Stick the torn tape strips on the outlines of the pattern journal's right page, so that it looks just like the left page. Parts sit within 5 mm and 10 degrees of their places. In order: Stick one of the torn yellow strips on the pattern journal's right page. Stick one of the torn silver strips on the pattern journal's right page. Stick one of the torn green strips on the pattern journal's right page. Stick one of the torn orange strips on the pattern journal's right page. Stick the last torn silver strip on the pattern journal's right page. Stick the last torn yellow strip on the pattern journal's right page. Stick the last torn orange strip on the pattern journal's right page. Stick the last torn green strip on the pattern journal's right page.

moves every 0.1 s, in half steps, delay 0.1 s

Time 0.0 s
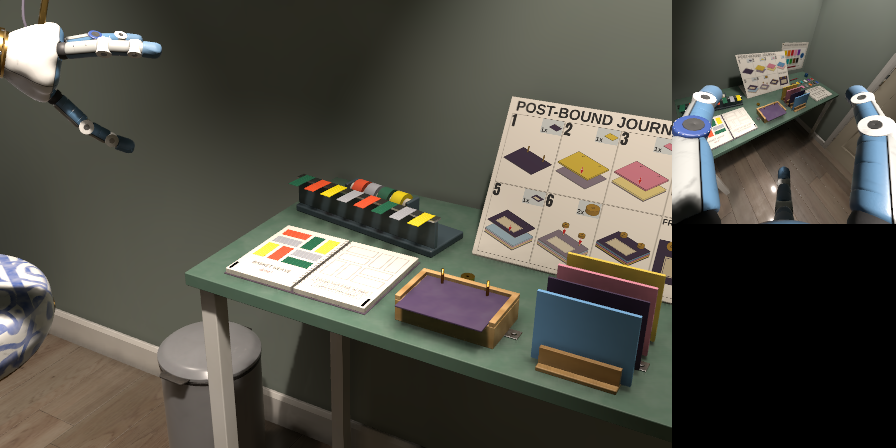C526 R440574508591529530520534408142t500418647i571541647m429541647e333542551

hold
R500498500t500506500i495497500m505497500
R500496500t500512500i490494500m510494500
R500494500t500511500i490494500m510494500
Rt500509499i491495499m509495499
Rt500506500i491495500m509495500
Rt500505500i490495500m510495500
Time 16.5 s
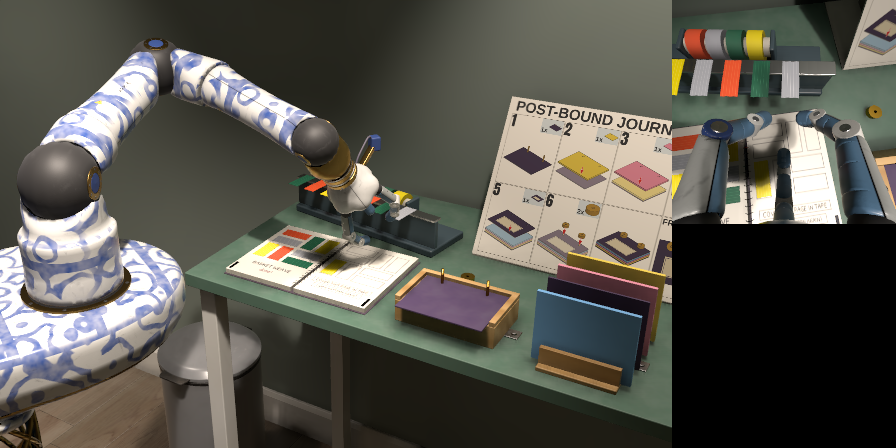C526 R520665605543574553544534417045t500476646i521512647m464521647e426600613

R542508541510502490500m504498500e514518499
R529508535m504497500e512512498
R514504520502500500500m504497500e506506499
Rm504497500
Rm504498500
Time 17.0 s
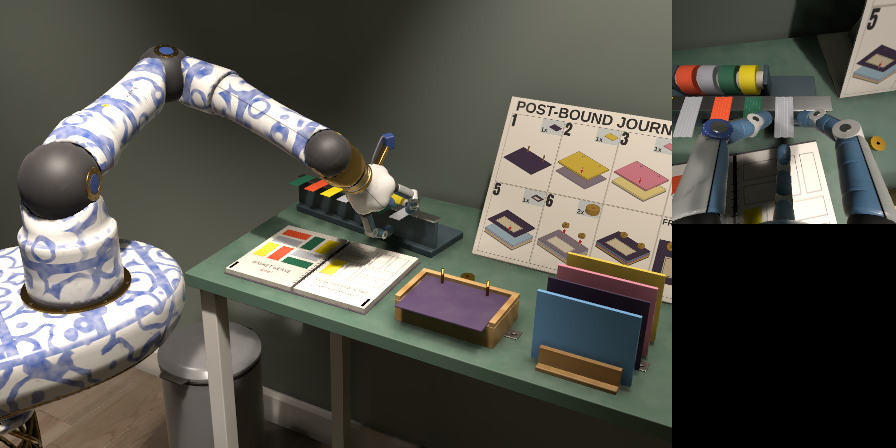C526 R528666614547567557546537419040t500476646i521512647m470517647e429602613

Rm504498500
Rt500502500i497498500m502499500
R502502502t500505500i495497500m504498500
R503502504m504498500
R503502504t500505500i495497500m504498500
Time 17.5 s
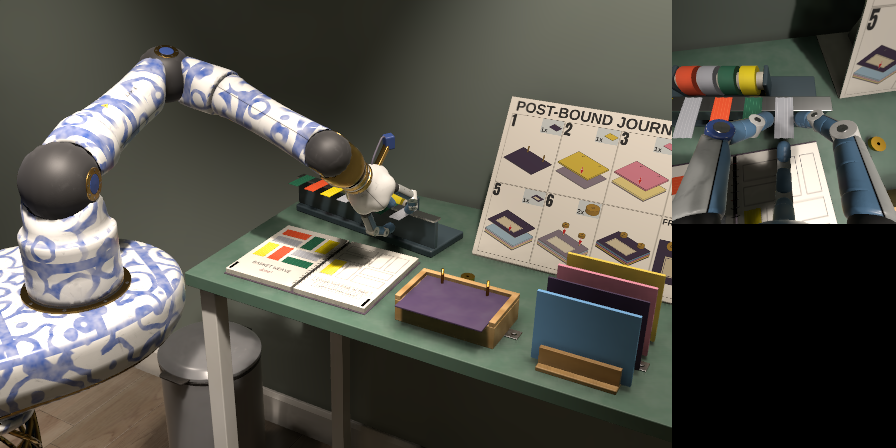C526 R528666614547567557546537419032t500479646i518510647m475515647e429603613

Rt500505500i495497500m504498500
Rt500505500i495497500m504498500
Rt500505500i495497499m504498500
Rt500505500i495497499m504497500
Rt500505500i495497500m504497500
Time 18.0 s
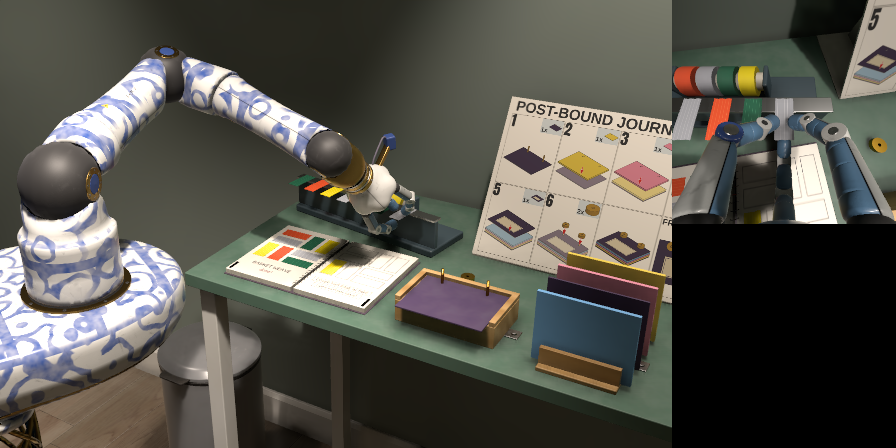C526 R528667614548567557546537419017t500486646i511506647m480512647e429603613

Rt500505500i496498500m504497500
Rt500505500i496498500m505498500
Rt500505500i495497500m505498500
R500496500t500504500m505498500
R498482498m505497500
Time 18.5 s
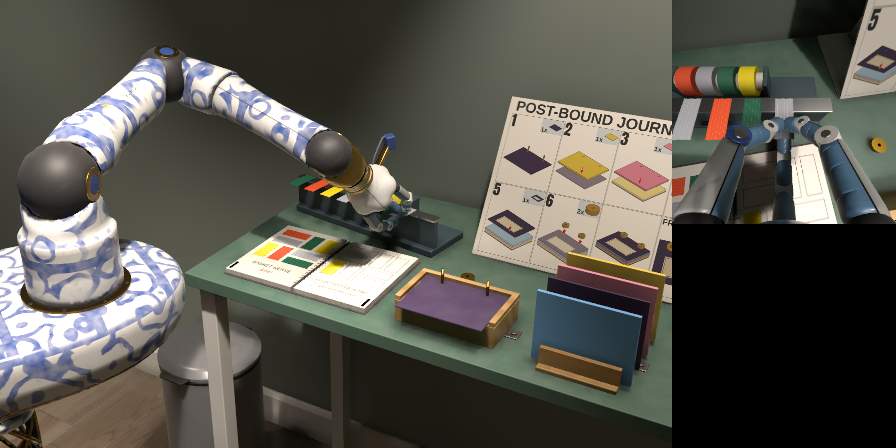C526 R528666614548567557546537419005t500493647i507504648m487508647e429603613

R495464493t500503499m505497500
R489450486500496500500m505497500e495472495
R481448475500488500500t500504498i494496497m503498498e504472491
R471466461498470502500t500509495i489493493m508495494e532478484
R460484446498454502500t500513493i484490489m513492491e557488477
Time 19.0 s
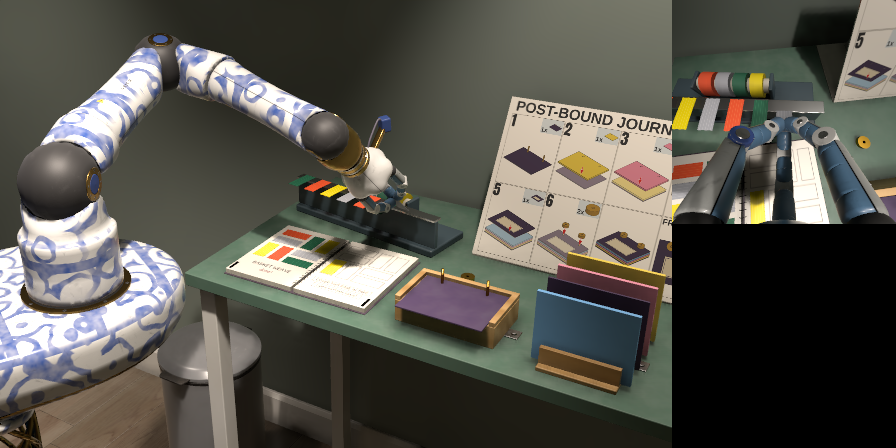C526 R525656610544567560550537422001t500493648i506504648m490506647e428597612

R463502452496442503500t500513493i483489488m514492491e577496468
R472512467496436503500e587482454
R480520479496432503500e587466442
R483522485494430503500e578462437
R484522489494428501500e570468437
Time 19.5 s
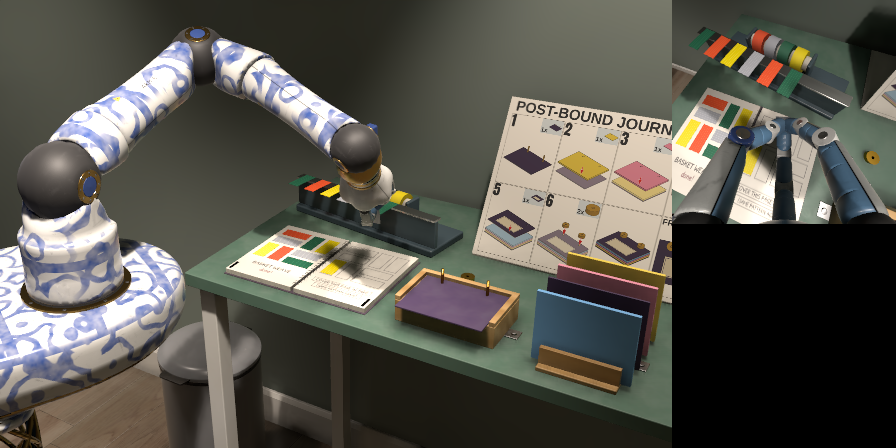C526 R516659601508570571583535456000t500494647i505504648m492505646e446592603

R484520491494430501500e562474438
R484520491494430499500e554480441
R484522493495432497500e546490451
R484522493495432497500e540502460
R484522493495432495500e532514474
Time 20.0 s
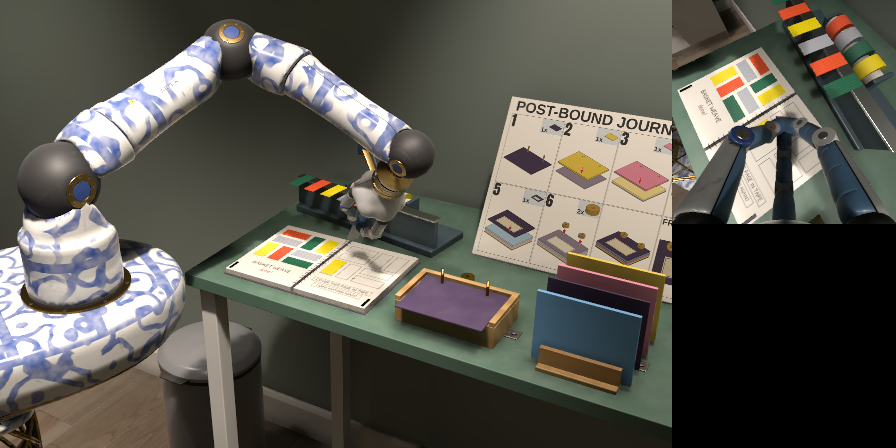C526 R511665598467574558594533511000t500494647i505504648m492505646e461586588

R484522493495434495500e523518484
R488524492495438493500e517518491
R513528481487456482500
R532530474479478471500t500511495i486490491m510494494
R531522478474492460500t500510495i487491492m509495495
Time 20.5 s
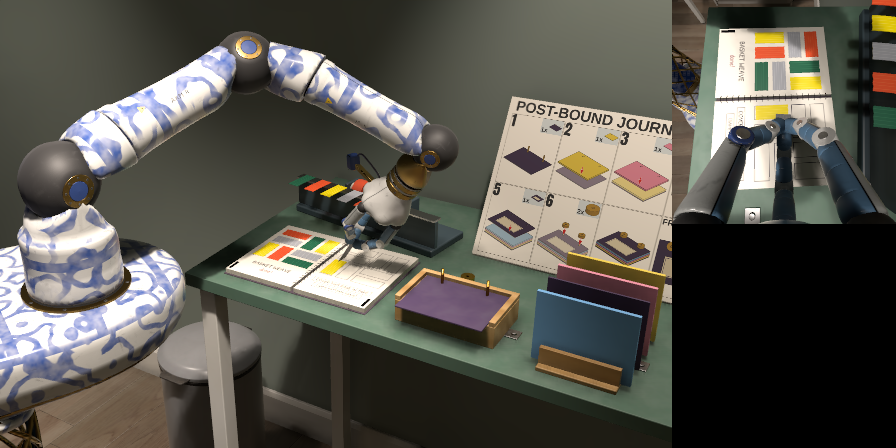C526 R510672593452582530580528552000t500495647i505504648m492505646e467590584

R518512489471500454500t500511494i486490490m511494493
R509504494471502452500t500512493i485489489m512493492
R505504495469502453500i484489489m513492492e408478563
R502504498471502454500
R498504500474502458500
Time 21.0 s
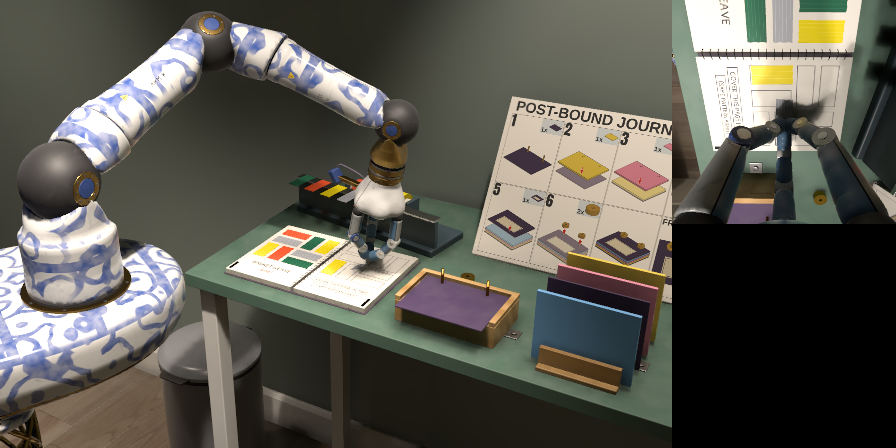C526 R515675590487599507586508550000t500495647i505504648m492505646e451585595

R498502500479502465500
R500500498483502473500
R500500498
Rt500510494i486490490m510494493
Rt500509495i487491492m509495495
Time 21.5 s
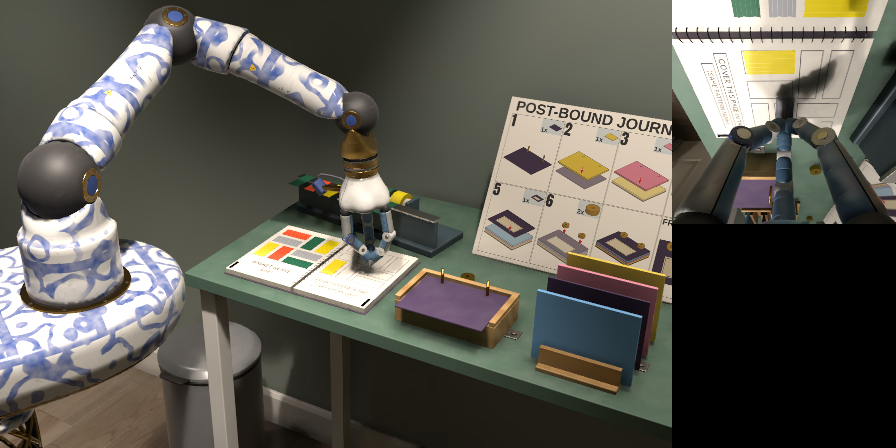C526 R516676590510599494587494549000t500495647i505504648m492505646e435584604

Ri488491492
R500500500500498498500e497506505
R505504495500490498500m509495495e502506502
R512506490500482498500
R514510489
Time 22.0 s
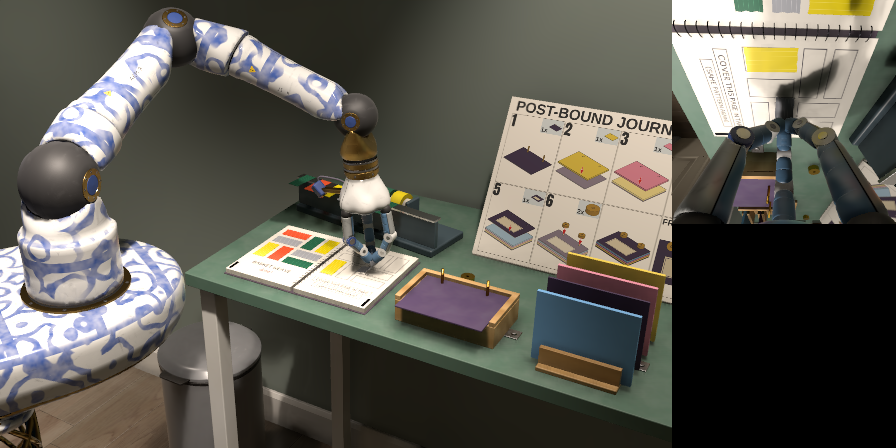C526 R517676589511599494585494553000t500495647i505504648m491505646e435585605

R513514492500496500500
R509516494
R508516497
R504518497
R500520498
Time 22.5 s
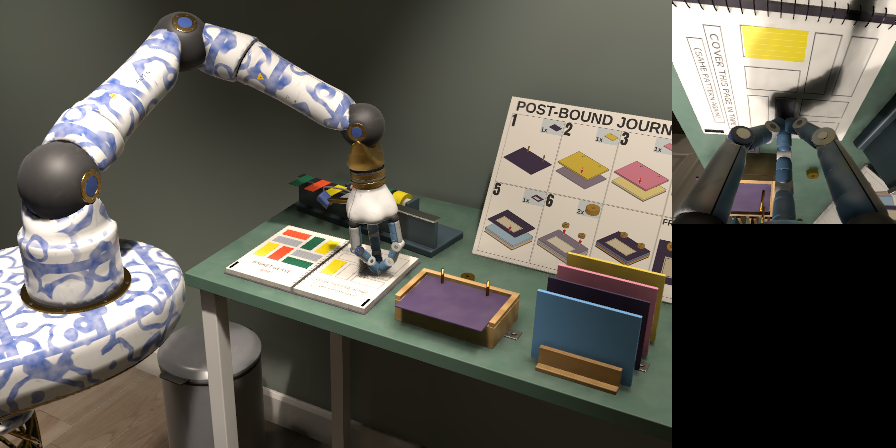C526 R520680588511599495582494556000t500495647i505504648m491505646e439587604

hold
R500512498t500510495i486491491m509494495
Rt500511494i485490490m510494494
Rt500512493i484489489m512493493
Rt500498500i503500500m497502500
Ri504501500
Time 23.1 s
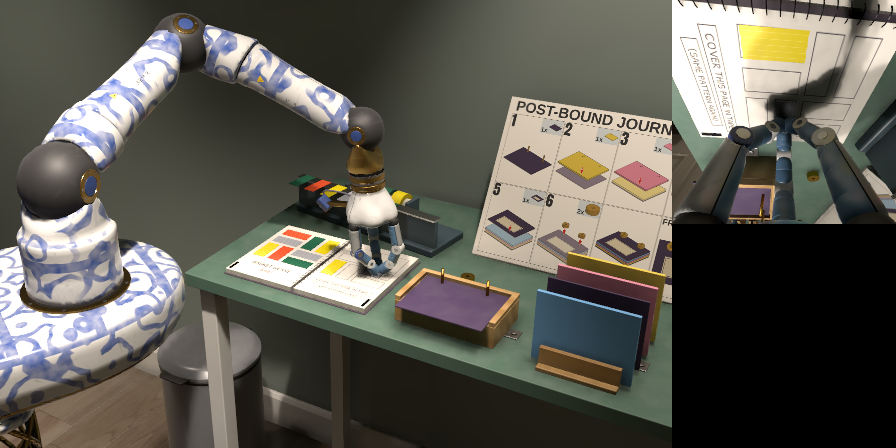C526 R519681588512599495582493556000t500494647i505504648m492505645e439587604

Rm497502500
Rt500498500i504500500m497502500
Rt500497500i505499500m497501500
Rt500496500i505498500m496501499
Rt500495502i505497501
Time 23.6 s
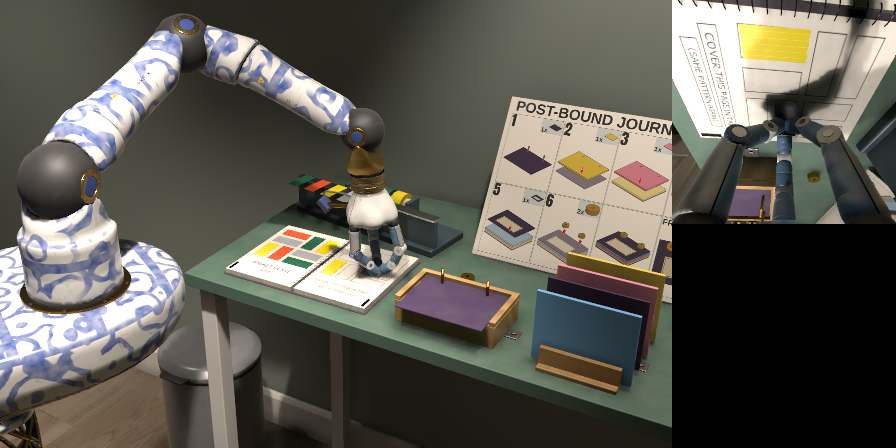C526 R519682587511599495582494556003t500493645i507505646m490507643e440588604

Rt500494503i504496501m496500499
Rt500496503i501495501m496501500
hold
hold
Rt500500501i500501501m498503500
